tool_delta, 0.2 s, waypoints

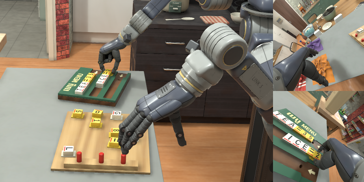R -77 677 1678, -1 100 1, -98 -1 20, 13, tips 15 27 124, 15 65 125, 7 45 63, -10 42 56, -22 41 51. L 58 467 787, 0 100 0, 99 0 14, 96, tips 15 12 123, 21 -106 124, 4 -106 125, -13 -107 122, -28 -104 102. Base. Camera 716, 2 41 91, 100 -5 0

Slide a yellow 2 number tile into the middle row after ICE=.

R511501500500500500487t501514496i502487496m500500500r500500500l500500500 L500500500 B500500500
